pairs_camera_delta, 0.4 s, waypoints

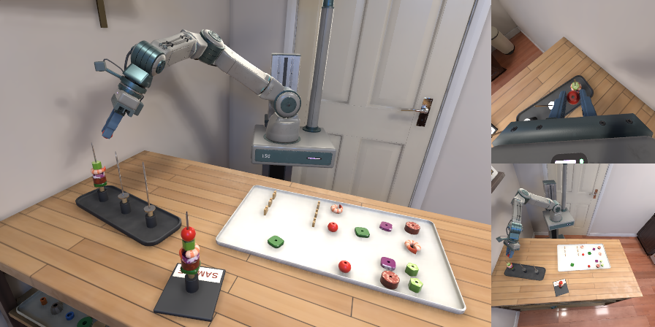R -373 -87 760, -53 84 11, -45 -39 80, 26. Camera 471, 3 -91 -42

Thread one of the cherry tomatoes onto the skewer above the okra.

position x=-37 y=+4 z=-12 rotation rx=+0.0 ry=+0.1 rz=+0.4 grip=-1
